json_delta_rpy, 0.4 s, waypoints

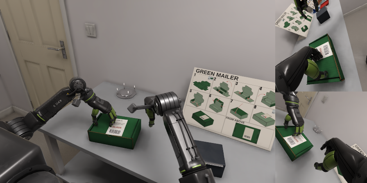R 551 -134 1002, 20 16 -97, 77 58 25, 35, tips 15 13 124, 15 81 126, 6 44 74, -10 40 66, -21 39 60. L 533 91 902, -2 5 -100, -45 89 5, 52, tips 15 -13 125, 21 -80 125, 4 -80 125, -12 -81 122, -27 -83 109. Base. Camera -30 -384 1488, 77 40 -50, 45 -89 -1

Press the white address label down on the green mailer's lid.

{"right": {"position": {"x": 0.0, "y": 0.6, "z": 0.1}, "thumb": {"thumb_x": 0.2, "thumb_y": 0.2, "thumb_z": 0.0}, "index": {"index_x": 0.0, "index_y": -0.2, "index_z": 0.0}, "middle": {"middle_x": 0.0, "middle_y": 0.1, "middle_z": -0.3}, "ring": {"ring_x": -0.1, "ring_y": -0.7, "ring_z": -0.9}, "little": {"little_x": 0.2, "little_y": 0.0, "little_z": 0.0}}, "left": {"position": {"x": -1.0, "y": 1.1, "z": -8.2}, "rotation": {"roll": 0.1, "pitch": 0.1, "yaw": 0.1}, "grip": 0.55, "thumb": {"thumb_x": 0.0, "thumb_y": 0.9, "thumb_z": -0.5}, "index": {"index_x": -1.0, "index_y": -0.5, "index_z": -0.2}, "middle": {"middle_x": 0.0, "middle_y": -0.1, "middle_z": 0.1}, "ring": {"ring_x": 0.0, "ring_y": -0.1, "ring_z": 0.0}, "little": {"little_x": 0.1, "little_y": -0.1, "little_z": 0.0}}, "base": {"forward": 0.6, "left": 0.0, "turn_left": 0.0}}
